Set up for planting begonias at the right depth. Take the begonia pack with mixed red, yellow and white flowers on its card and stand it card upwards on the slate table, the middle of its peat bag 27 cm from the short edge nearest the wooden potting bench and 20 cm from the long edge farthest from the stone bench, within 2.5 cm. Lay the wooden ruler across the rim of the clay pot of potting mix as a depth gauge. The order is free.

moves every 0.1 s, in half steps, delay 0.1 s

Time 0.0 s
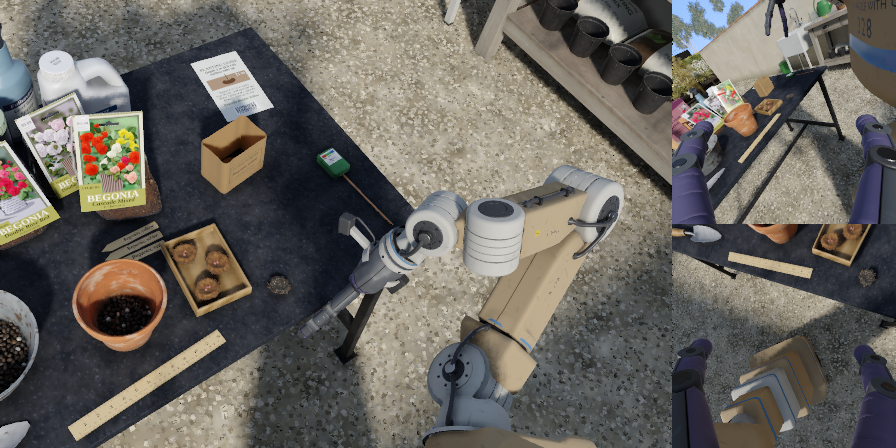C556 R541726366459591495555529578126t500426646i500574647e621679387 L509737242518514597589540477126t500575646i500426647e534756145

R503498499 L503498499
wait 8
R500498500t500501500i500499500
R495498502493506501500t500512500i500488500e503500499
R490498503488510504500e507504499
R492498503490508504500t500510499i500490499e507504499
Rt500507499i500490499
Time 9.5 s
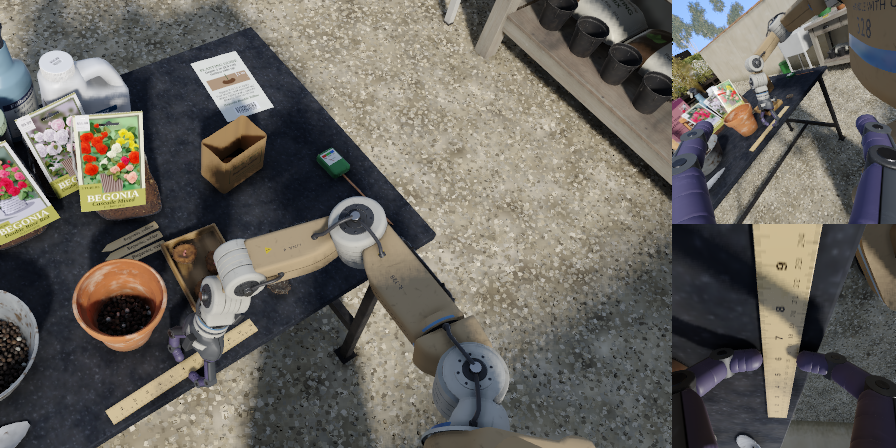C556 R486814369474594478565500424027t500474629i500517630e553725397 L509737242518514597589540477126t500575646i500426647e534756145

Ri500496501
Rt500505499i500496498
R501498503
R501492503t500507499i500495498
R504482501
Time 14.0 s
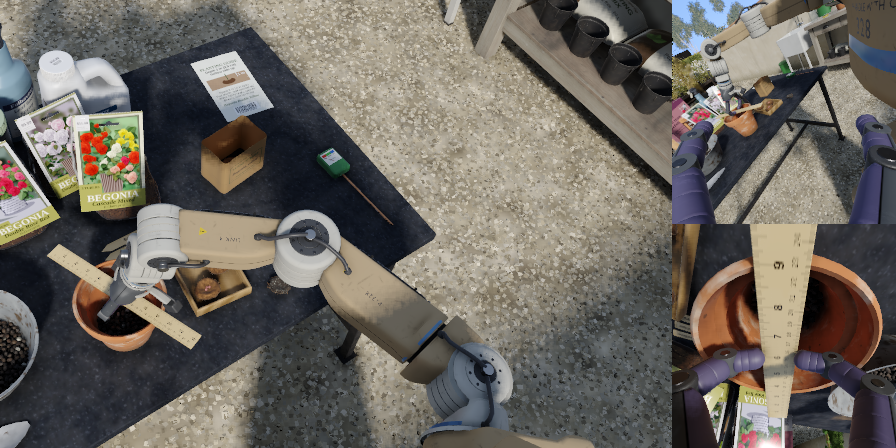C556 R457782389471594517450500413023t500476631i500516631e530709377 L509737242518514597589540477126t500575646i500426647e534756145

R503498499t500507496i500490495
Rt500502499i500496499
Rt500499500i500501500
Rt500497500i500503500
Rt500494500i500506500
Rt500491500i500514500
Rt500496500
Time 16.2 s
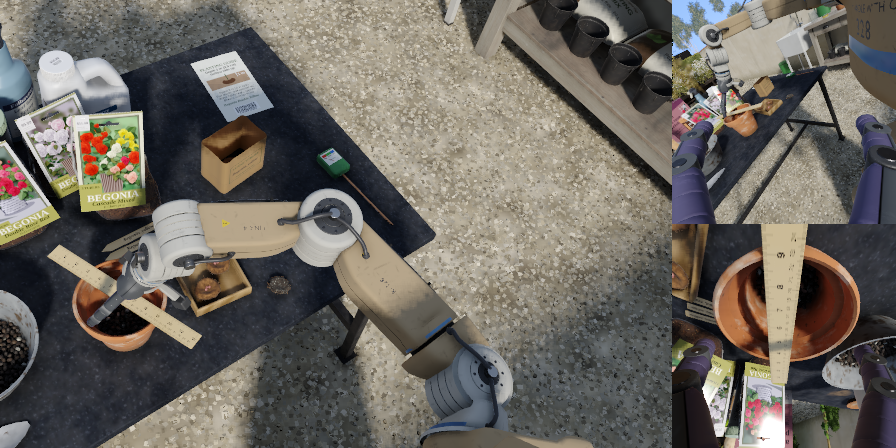C556 R459770388462590522450500413126t500427647i500574647e536703383 L509737242519514597589540477126t500575646i500426647e534757145

R503498499
hold
R503496499499500502500
R484482502503498508500
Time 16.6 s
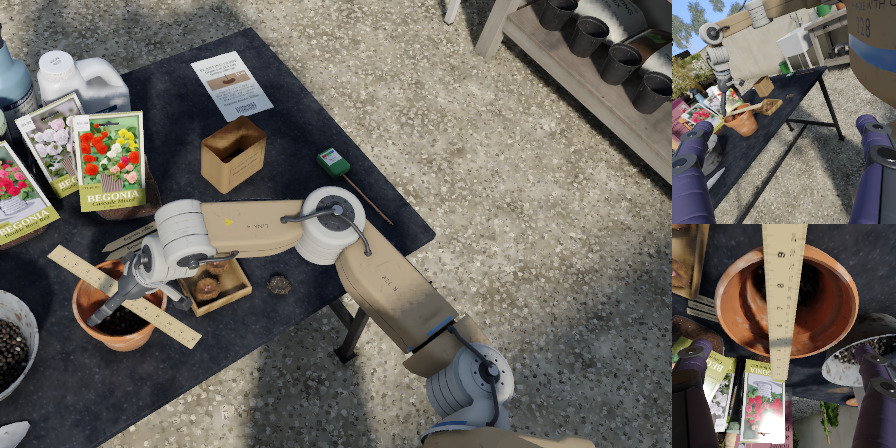C556 R459770388462590523450501413126t500425646i500574647e537703384 L509737242519514597589540477126t500575646i500426647e534756145

R443446507510492523500
R394392517521488545500e486492486
R360326536533492563500e487492480
R358266563545504574500e483490474
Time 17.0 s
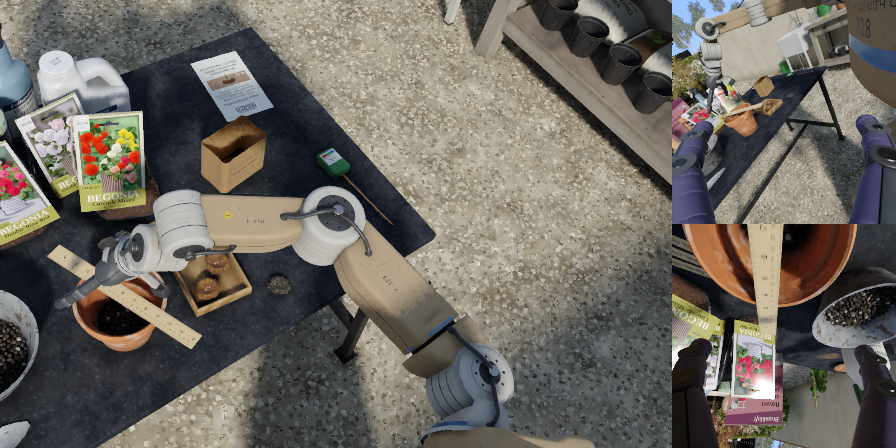C556 R443755391443577528455499411126t500425646i500574647e536702383 L509737242518514597589540477126t500575646i500426647e534756145

R395226595553524577500e483484474
R462230627550548568500e482482475
R530270646539568548500e482486471
R583336646519578527500e482488471
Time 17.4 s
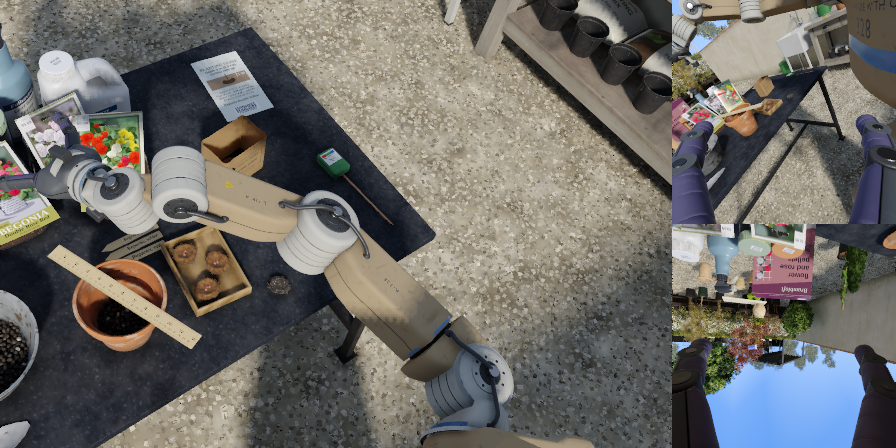C556 R425702412426531560437502422126t500425646i500574647e532698378 L509737242518514597589540477126t500575646i500426647e534756145

R611412625501576509500e486494475
R614468591488564497500e488492482
R592502556484548491500e489494480
R556510527488528493500e490496483
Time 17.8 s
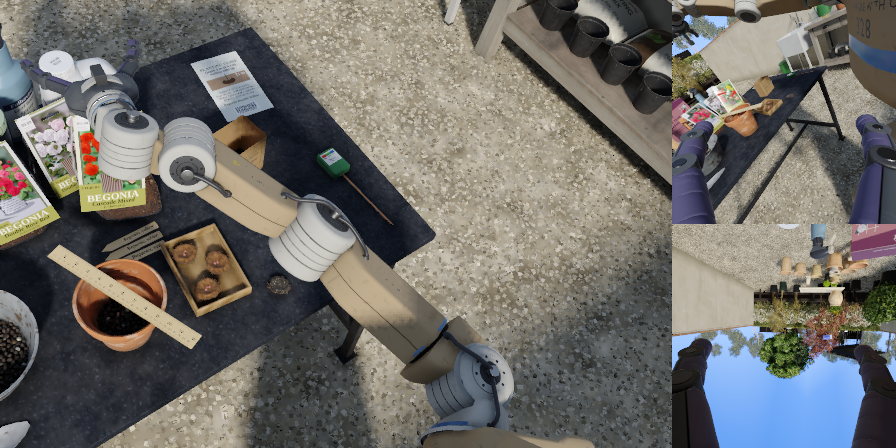C556 R446686436461530587409499459126t500425646i500574647e530695374 L509737242518514597589540477126t500575646i500426647e534756145

R527508507
hold
R507500499500502500500
R505498498500502500500
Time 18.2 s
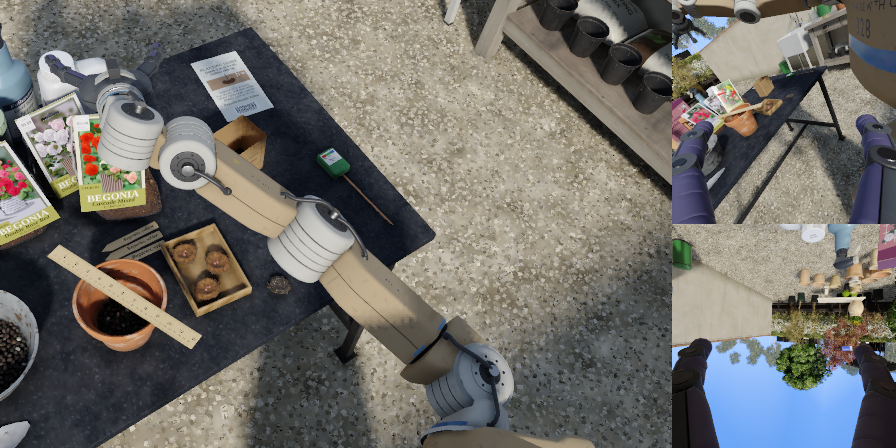C556 R451687439469534589406500467126t500425646i500574647e530695373 L509737242519514597589540477126t500575646i500426647e534756145

hold
Rt500496498i500505498
Rt500486492i500514493
Rt500478485i500523486
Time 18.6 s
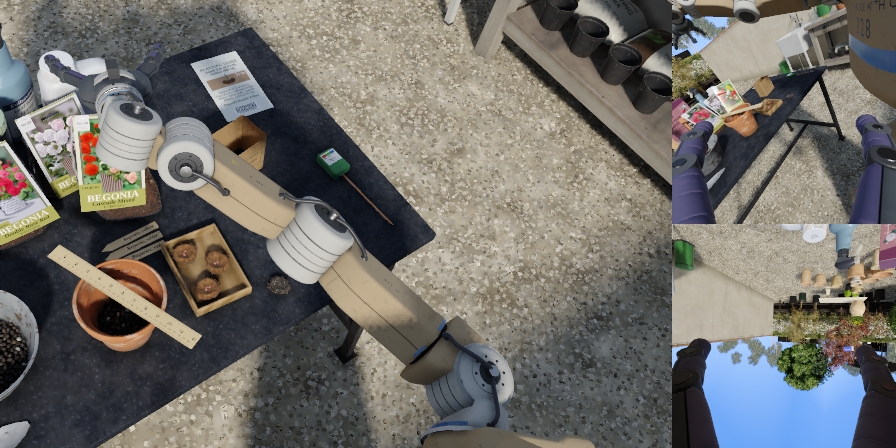C556 R451687439469534589405500467126t500423645i500577646e529695373 L509737242518514597589540477126t500575646i500426647e534756145

Rt500478483i500523484
Rt500485487
Rt500494494
hold
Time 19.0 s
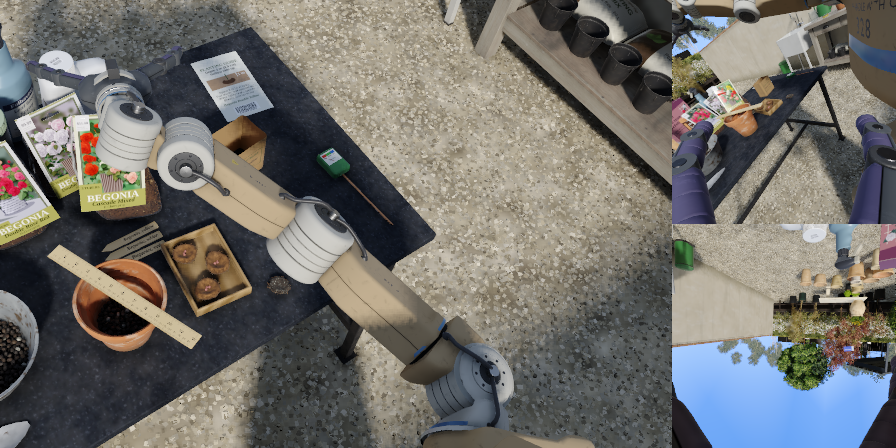C556 R451687439469534589405500467126t500398627i500600630e529695373 L509737242518514597589540477126t500575646i500426647e534756145

hold
hold
R503504499 L503502499
R503512499e494512493 L503510499e496510499
R505522498e495524496 L502520501e495520496
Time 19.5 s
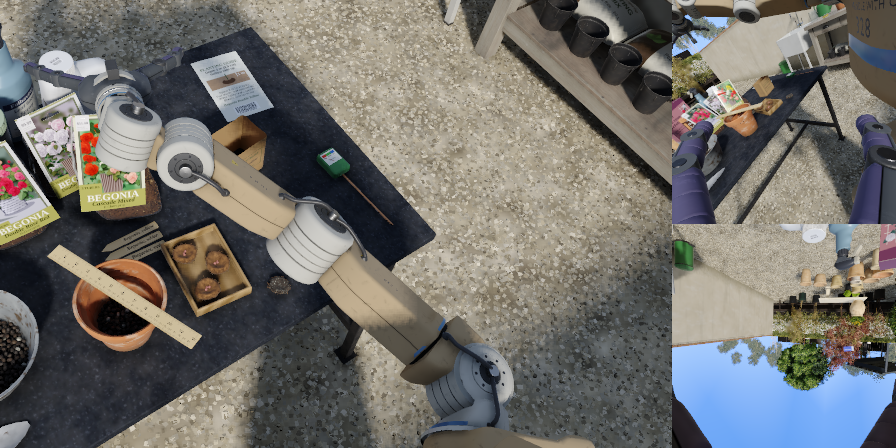C556 R451688439469534589405500467126t500398626i500602629e529695373 L509738242518514597589540477126t500575646i500426647e534756145

R505530498e494536498 L502530501e495528496
R504536500e496542500 L503536499e497534497
R504546500e494552504 L503544499e499542497
R505556498e495560507 L503554499e501546498
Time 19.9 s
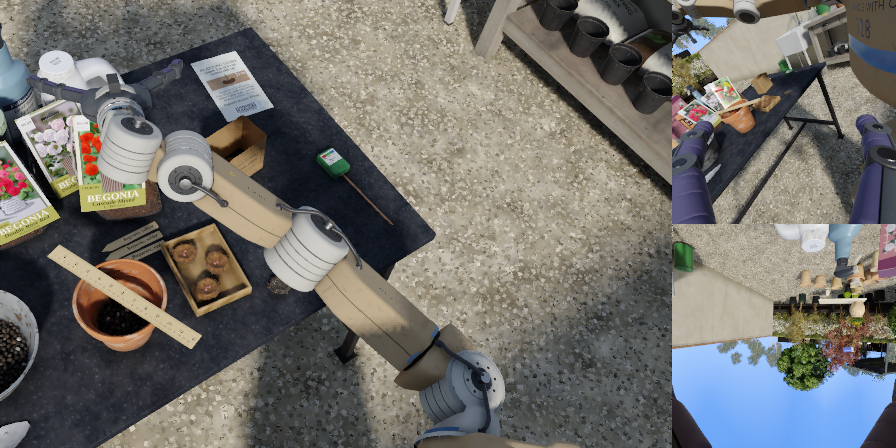C556 R451695439469534589406500467126t500398626i500602629e529702373 L509745242519514597589540477126t500575646i500426647e534762143

R503554497e495560507 L503554499e501546498
R503550499e496556505 L503548499e499544497
R504546500e495552502 L503544499e496544499
R504544500e495550502 L502542501e494544498
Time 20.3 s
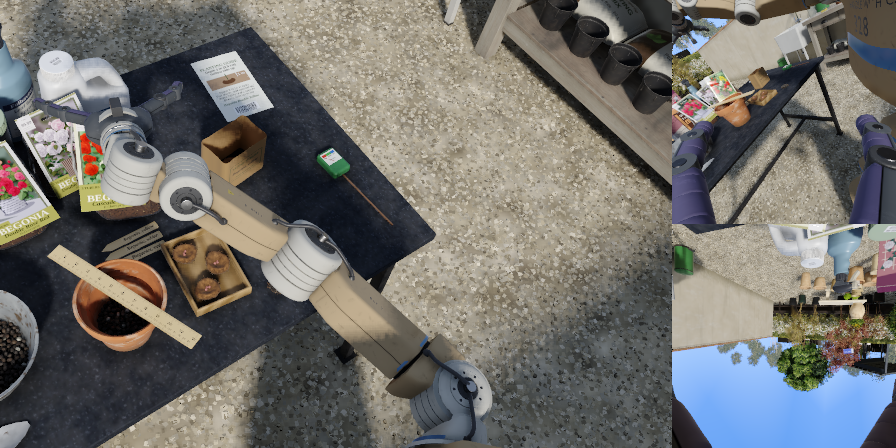C556 R450707439469534589406500467126t500398626i500602629e529714376 L509756242518514597589540477126t500575646i500426647e535771142

R505542498e493550501 L502544501e494544498
R503548497e495554502 L503548499e496546499
R503548499e494554504 L503548499e498548499
R503546499e493550501 L503542499e496544499
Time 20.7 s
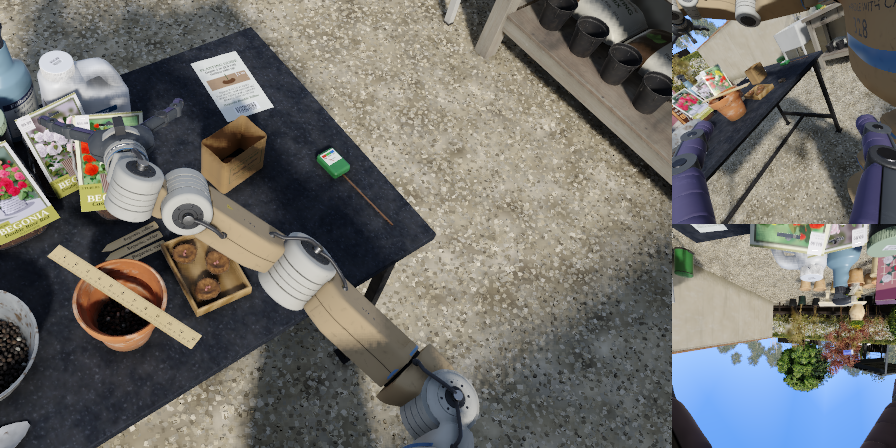C556 R450717439469534589406500467126t500398626i500602629e529725377 L509766242518514597589540477126t500575646i500426647e534780142

R503542499500500500500e493548501 L501540498e494542498
R504542500e493550501 L503542499e494544500
R504542500e493550501 L503542499501500498500e496544500
R504542500e494550504 L503542499e496544499
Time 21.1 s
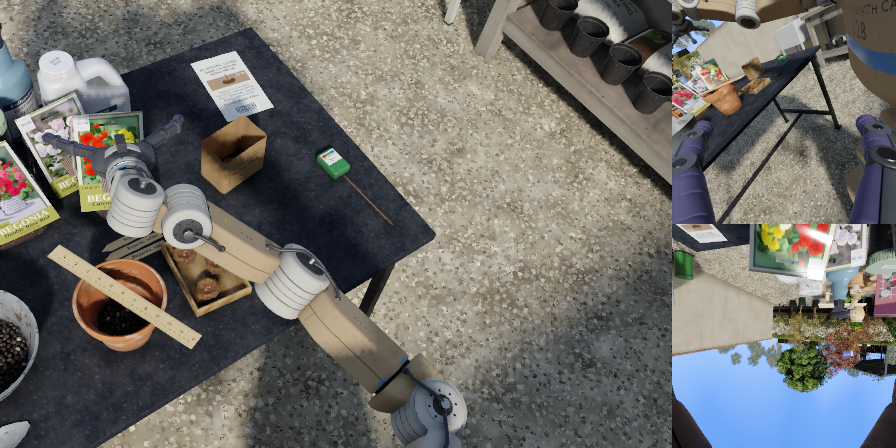C556 R450726439469534589406500467126t500398626i500602629e528736379 L509775242518514597589540477126t500575646i500426647e534790141

R503546497e492552503 L503546499e496544499
R503542497e492550503 L502544501e494544498
R503542499e492550503 L503542499e494544498
R504544500e492552503 L503544499e494544498
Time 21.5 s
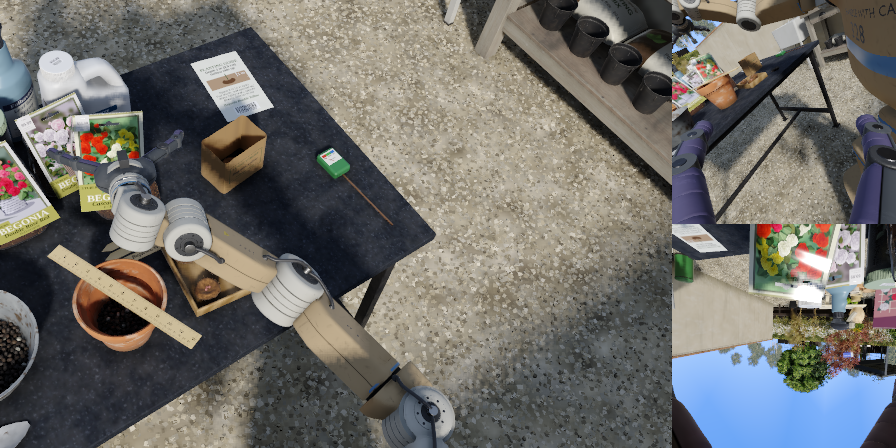C556 R450736438469534589406500467126t500398626i500602629e527747381 L509785242519514597589539477126t500575646i500426647e534799140

R504544500e492554503 L503544499e494544498
R503542499e492552503 L502542501e494544500
R503540499e492548503 L503540499e494542498
R503540499e492550503 L501542498e494542498
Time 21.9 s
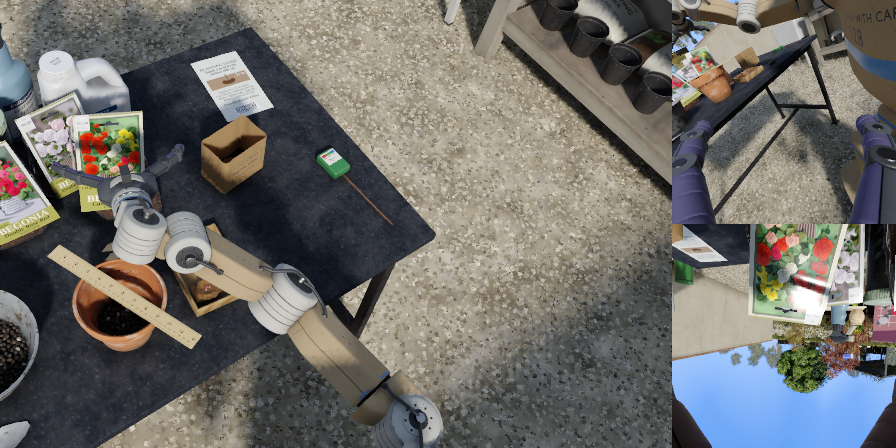C556 R450746439469534589406500467126t500398626i500602629e526758382 L509794242519514597589539477126t500575646i500426647e534808139

R504540500e492550503 L503542499e495542496
R505540498e492550503 L503540499e493542495
R505530498e491544501 L503532499499500502500e491540496
R505518498e492532499 L503522499e493528497
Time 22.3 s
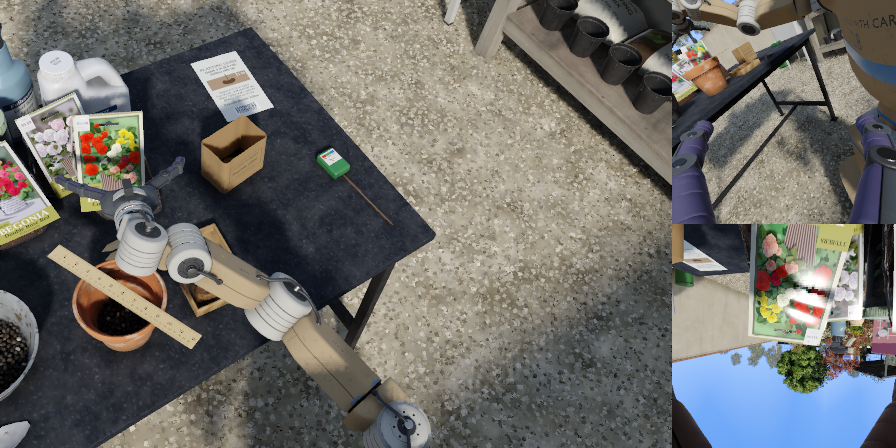C556 R451754439469534589406500467126t500398626i500602629e526769384 L509803242519514597589539477126t500575646i500426647e533817138

R504510500e494520500 L503512499e495514496
R504500500 Le499502497
hold
L503500499
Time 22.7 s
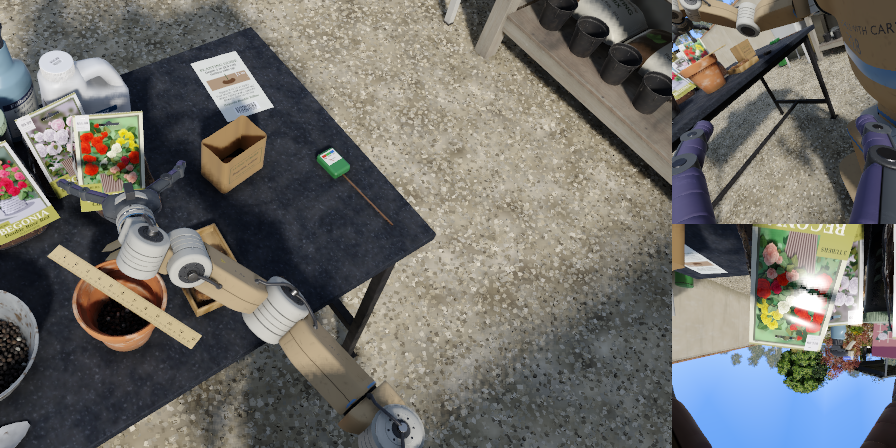C556 R451756439469534589406500467126t500398626i500602629e525774384 L509805242518515597589540477126t500575646i500426647e532820137

hold
hold
R493512517509500504500t500506505i500493504
R481526537517500507500t500502501i500498502
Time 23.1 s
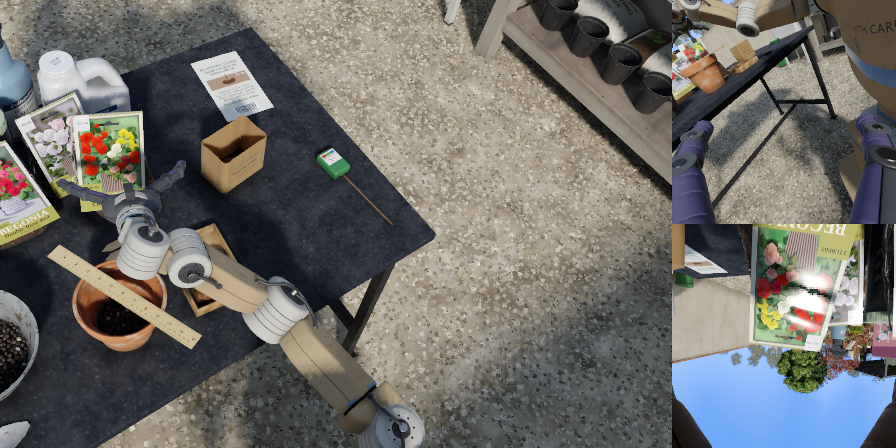C556 R451756439469534589406500467126t500398627i500602629e525774384 L509806242518514597589540477126t500575646i500426647e533820137

R472540558524498510500t500508506i500488509
R467540565526498510500t500506505i500495503
R469540572520498508500t500505504i500497500
R470532570515498506500t500504504i500500499
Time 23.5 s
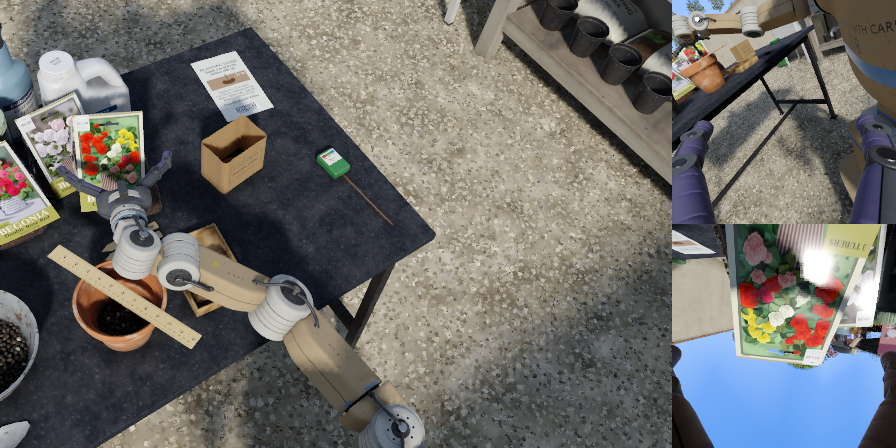C556 R444764451468517593406500467126t500407633i500592636e527777387 L509806242518515597589540477126t500575646i500426647e533820137

R479520558i500498501
R486514544t500507504i500488506
R495504522502498501500t500501500i500497502
R502500505
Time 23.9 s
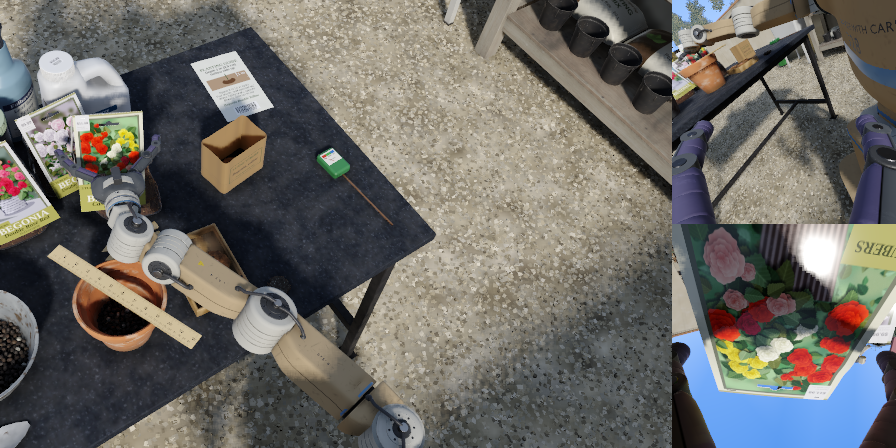C556 R440769462467513593406500467126t500412637i500587638e520775379 L509806242518515597589540477126t500575646i500426647e533820137

hold
hold
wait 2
Rt500503503i500495504
hold
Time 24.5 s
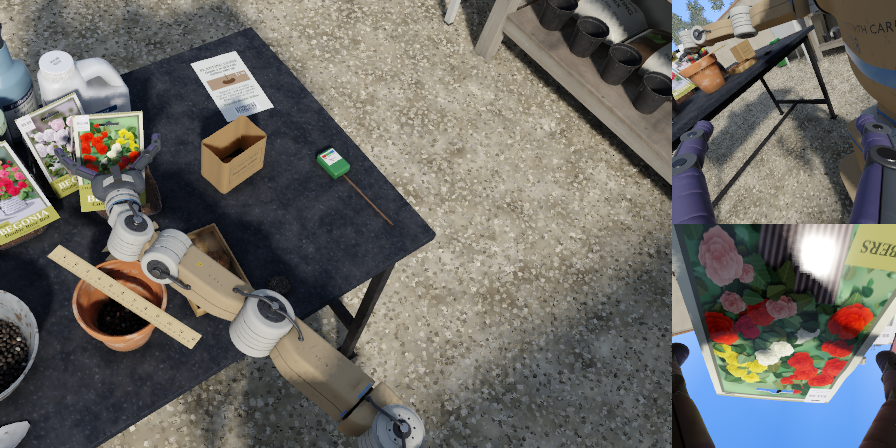C556 R439769463466512593406500466126t500410636i500589637e519774378 L509806242518515597589540477126t500575646i500426647e533820137

Rt500504503i500494504
Rt500505504i500494504
Rt500505504i500494504
Rt500505503i500494503
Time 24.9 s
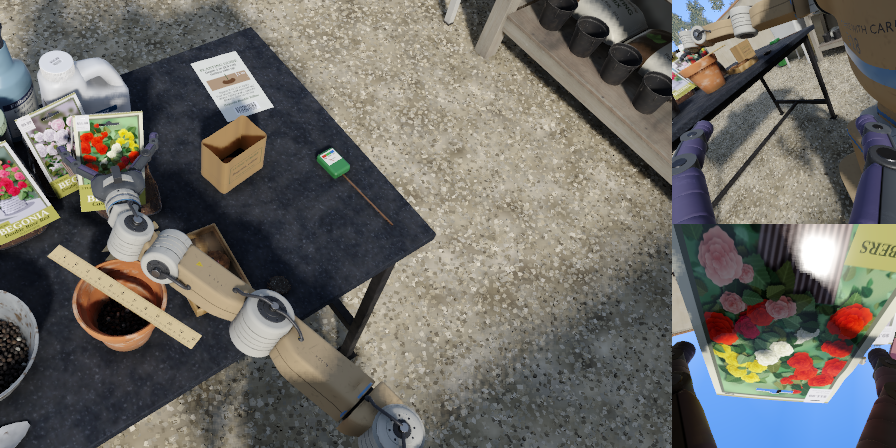C556 R439769463466512593406500466126t500415640i500583641e519774378 L509806242518515597589540477126t500575646i500426647e533820137

Rt500506503i500494503
Rt500505503i500494503
hold
Rt500503501i500496501
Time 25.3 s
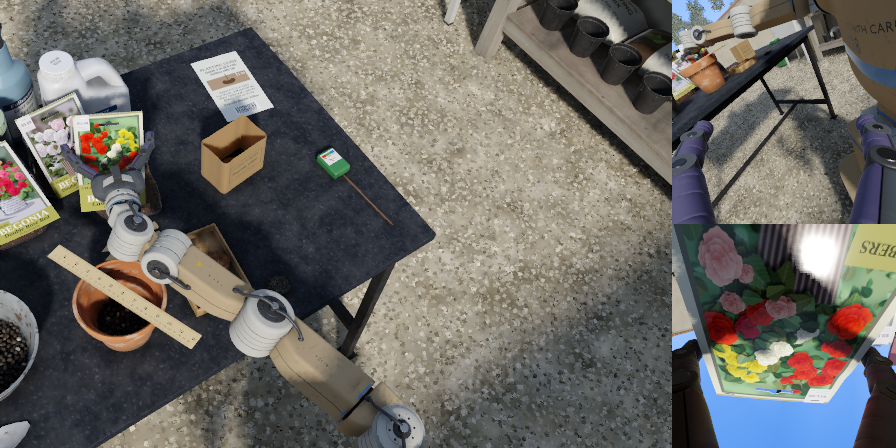C556 R439769463466512593406500466126t500422644i500576645e519774378 L509806242518515597589540477126t500575646i500426647e533820137

Rt500504501i500496500
Rt500505501i500494500
Rt500504501i500495500
Rt500499500i500494501
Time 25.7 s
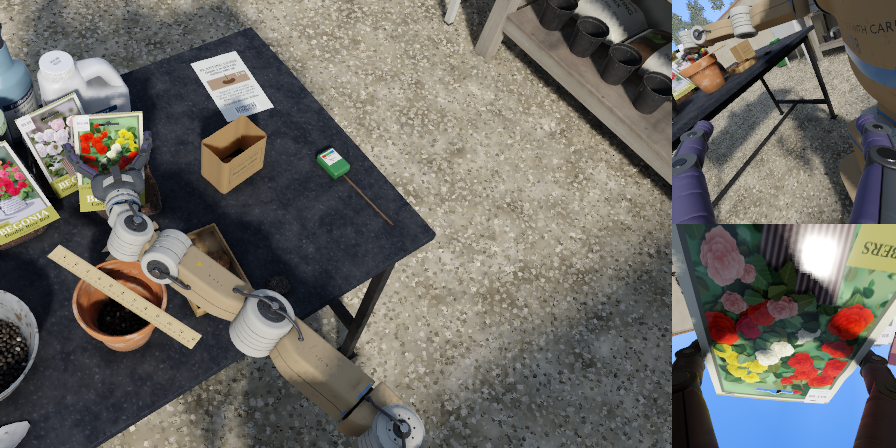C556 R439769463466512593406500466126t500426646i500571646e519774378 L509806242518515597589540477126t500575646i500426647e533820137

Ri500493501
Ri500492501
hold
Ri500492501
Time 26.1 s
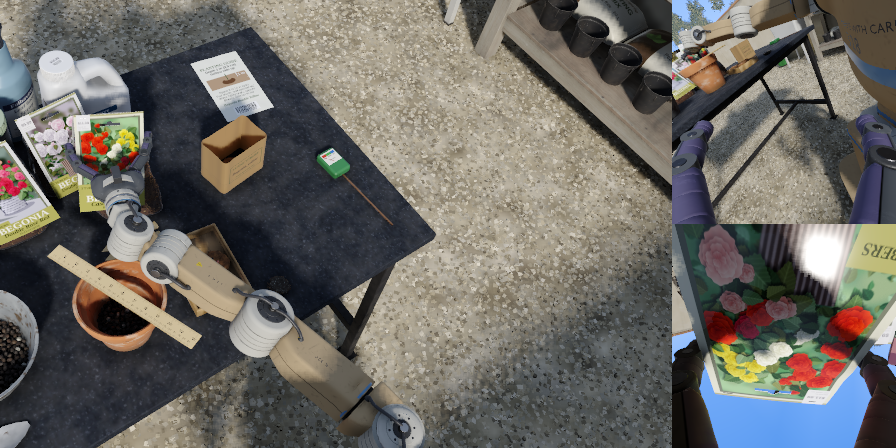C556 R439769463466512593406500466126t500424645i500569646e519774378 L509806242518515597589540477126t500575646i500426647e533820137

Rt500511504i500486504
Rt500520505i500473504
Rt500527506i500462503
Rt500525505
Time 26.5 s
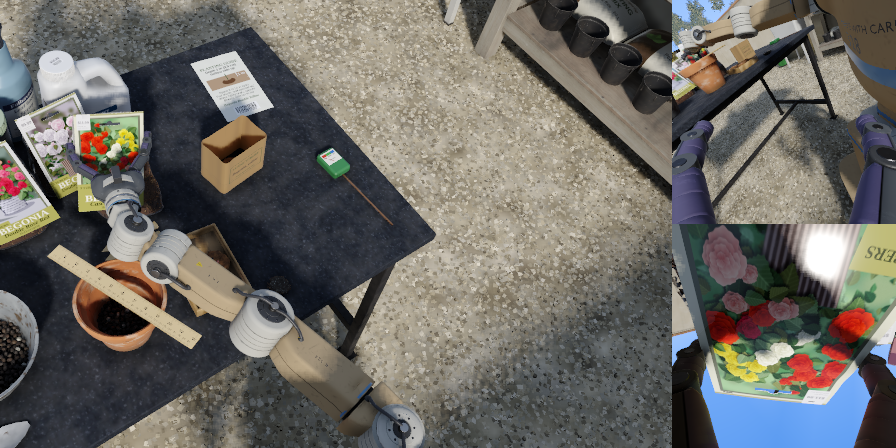C556 R439769463466512593406500466123t500427646i500566646e519774378 L509806242518515597589540477126t500575646i500426647e533820137

Ri500463502
Rt500522504
Rt500522504
hold
Rt500523504i500463501
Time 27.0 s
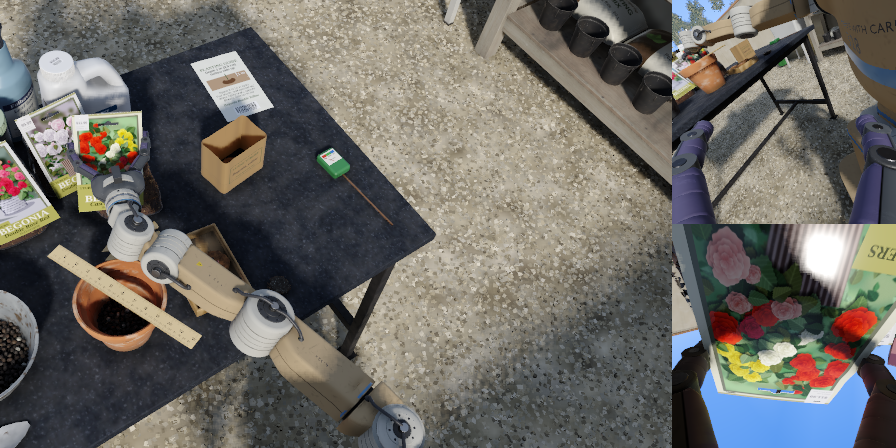C556 R439769463466512593406500466118t500431647i500565646e519774378 L509806242518515597589540477126t500575646i500426647e533820137

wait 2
R506488496
R507478494t500524504i500463501
R508466490
R509458489
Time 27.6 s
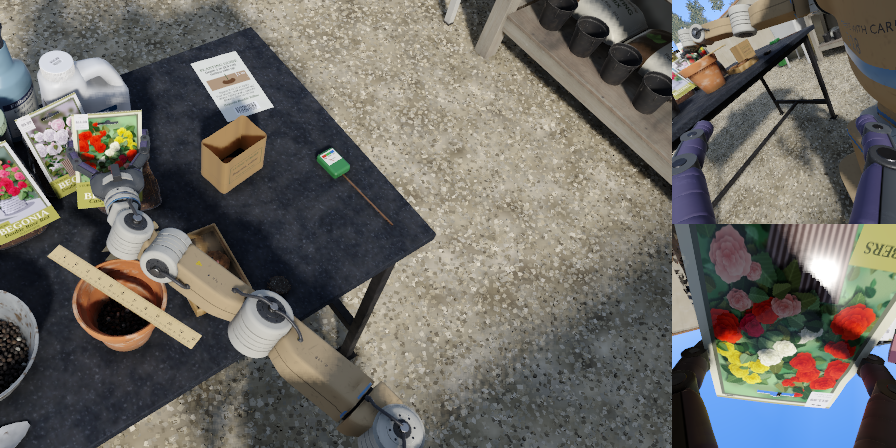C556 R439766463466512593406500466117t500430646i500563646e519773377 L509806242518515597589540477126t500575646i500426647e533820137

R509458489
R510462487
R510476491
hold
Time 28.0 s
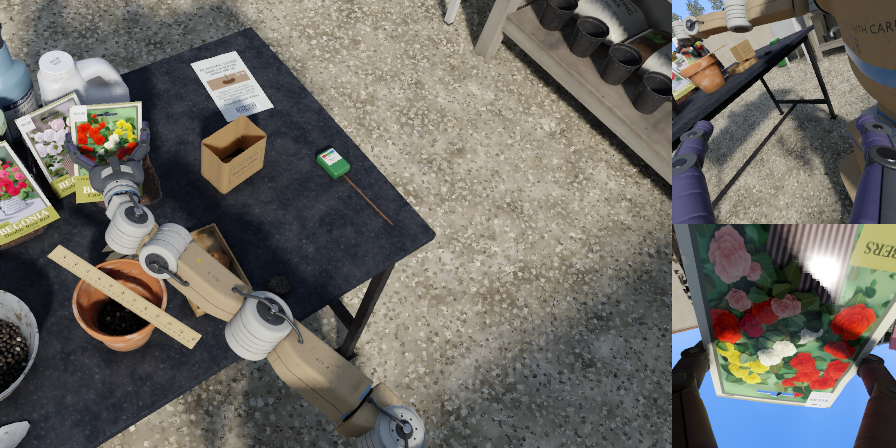C556 R440759461466512593406500466116t500430646i500563646e518768374 L509806242519514597589540477126t500575646i500426647e533820137

hold
hold
hold
hold
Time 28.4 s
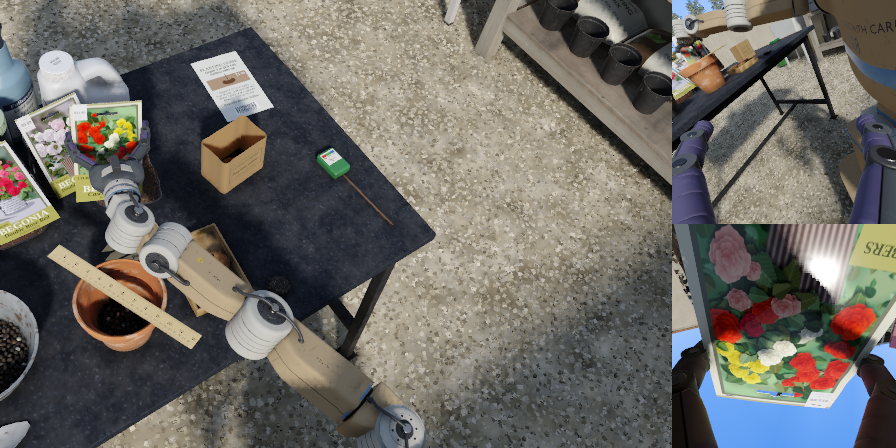C556 R440759461466512593406500466116t500430646i500563646e518768374 L509806242518515597589540477126t500575646i500426647e533820137

hold
hold
hold
R507496494
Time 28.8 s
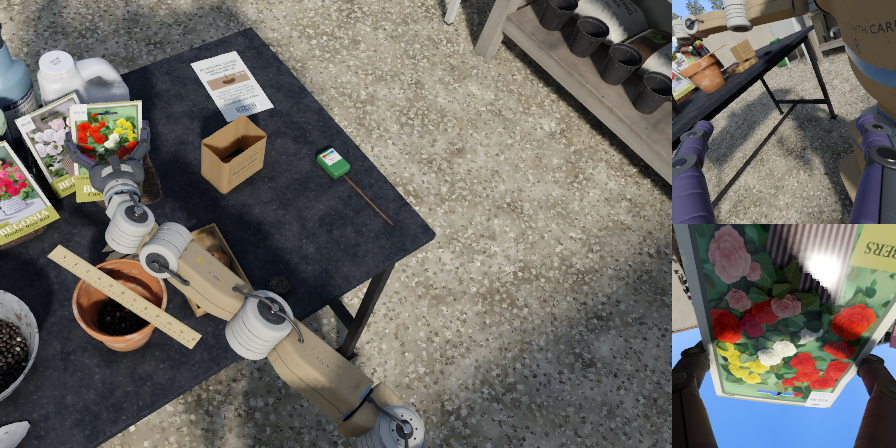C556 R440759461466512593406500466116t500430646i500563646e518768374 L509806242518515597589540477126t500575646i500426647e533820137

hold
hold
hold
R508498490500494500500e526532547
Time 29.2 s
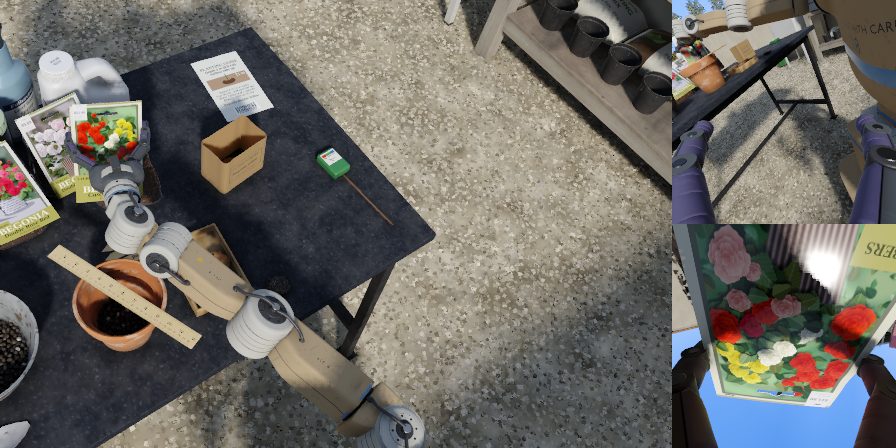C556 R440759461466512593406500466116t500430646i500563646e518768374 L509806242518515597589540477126t500575646i500426647e533820137

R515496484500486500500
R524496484500480500500
R524492477500472500500
R525490471500466500500
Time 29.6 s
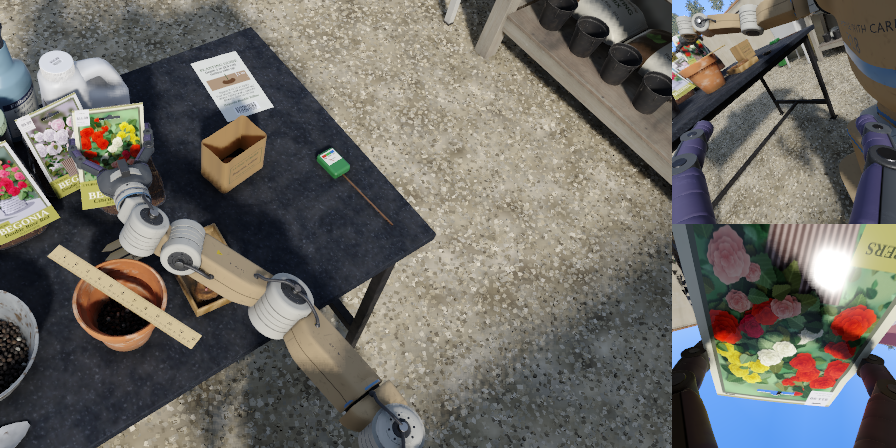C556 R442759458457512589410500456116t500430646i500563646e527775387 L509806242518515597589540477126t500575646i500426647e533820137

R527486470500464500500
R528486468500462500500
R527488470500462500500
R529488471500462500500
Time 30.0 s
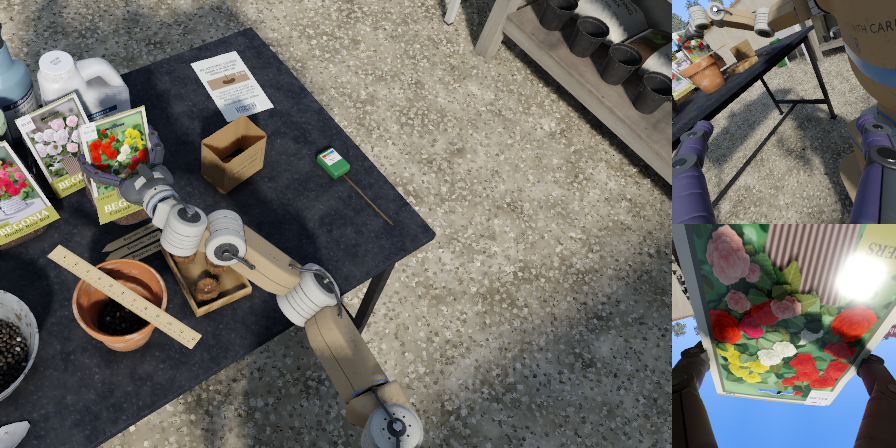C556 R447757451436512576424500436116t500430646i500563646e540782397 L509806242519515597589540477126t500575646i500426647e533820137

R529488471500462500500
R540490471498462499500
R561492471498462499500
R583492475498466499500
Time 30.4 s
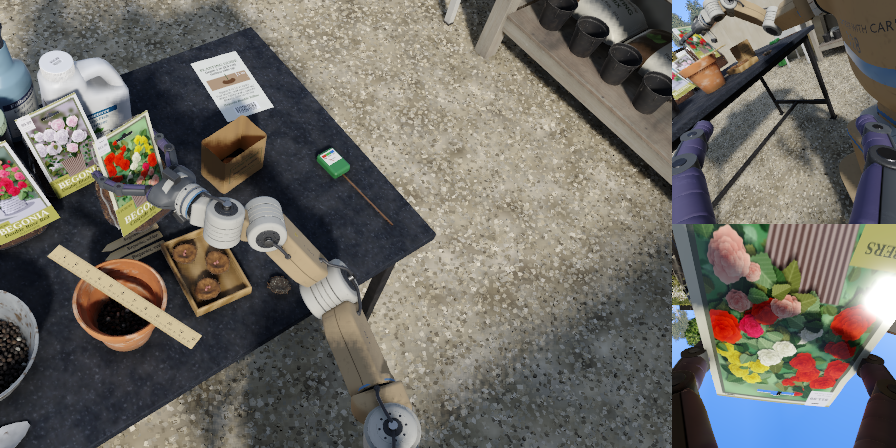C556 R453756445419512557442500418116t500430646i500563646e551785403 L509806242519515597589540477126t500575646i500426647e533820137

R600494482500472500500
R607496487500478500500
R612494489501482498500e658448499
R610492489499484497500e658428478
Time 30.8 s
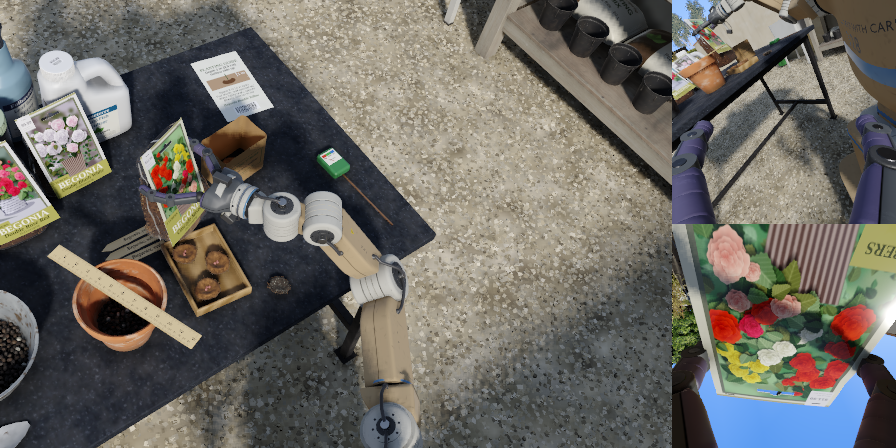C556 R473755442410511542458500409116t500430646i500563646e574783408 L509806242519515597589540477126t500575646i500426647e533820137

R614496490499486497500e645442462
R615498493498486499500
R614500496498486499500
R613500503501486498500
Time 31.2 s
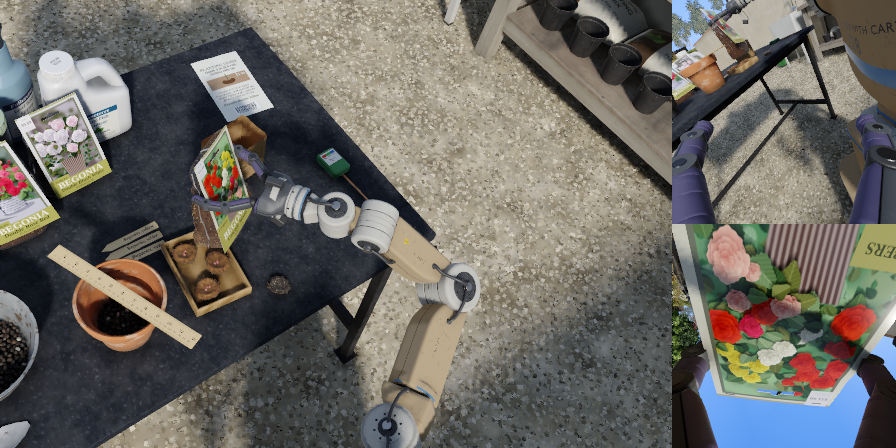C556 R495755440407512534466500406116t500430646i500563646e604772401 L509806242519515597589540477126t500575646i500426647e532820137

R610500510501488498500
R604502525500492500500
R599506542500494500500
R590512554
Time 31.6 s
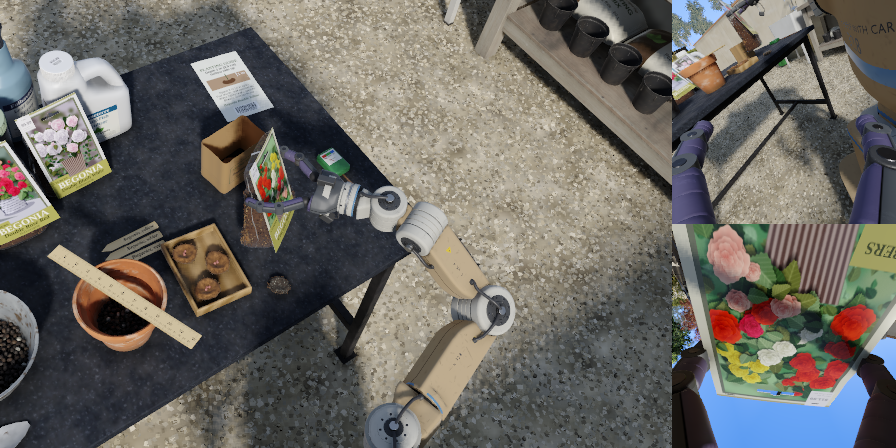C556 R517756444405512527472500404116t500430646i500563646e620774392 L509806242519515597589540477126t500575646i500426647e532820137

R581518556
R564528550
R539540531
R520544515
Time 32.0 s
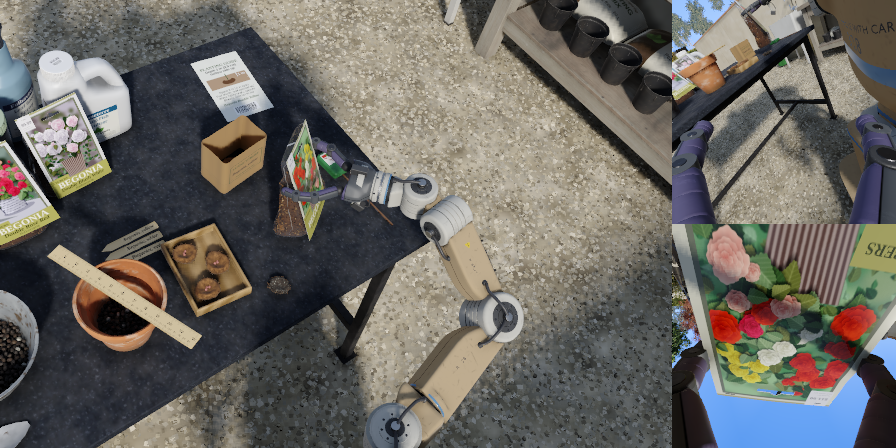C556 R531762455404512526474500403116t500430646i500563646e624776389 L509806242518515597589540477126t500575646i500426647e532820137

R509538504
R503524499
hold
hold
